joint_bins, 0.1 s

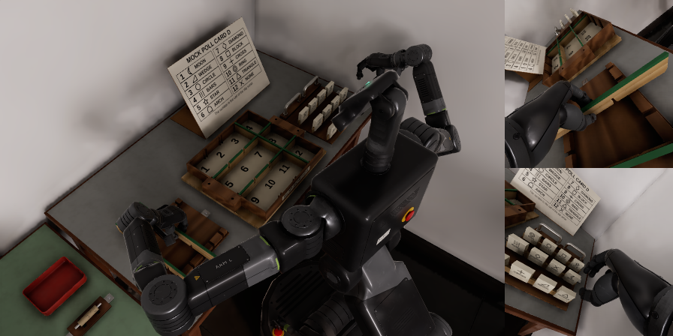R joints 1 52 45 106 74 -83 -21, 401 -524 160, 24 5 -97, 95 20 25, 30, tips 15 24 124, 24 70 125, 6 69 125, -10 40 66, -22 39 60. L joints 87 83 -98 100 124 -60 -75, 380 370 40, -1 0 -100, -20 98 0, 1, tips 15 -38 124, 23 -55 125, 7 -55 126, -10 -41 58, -21 -40 53. Torso joints 251. Base. Camera -261 634 1150, 48 -42 -77, -66 -75 1

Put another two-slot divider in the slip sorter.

128 128 128 128 128 128 128 80 128 128 128 128 128 128 128 128 128 128 128 128 128 128 128 133 128 134 133 126 122 140 0 128 128 128 128 128 128 128 129 127 128 128 128 128 128 128 128 128 128 128
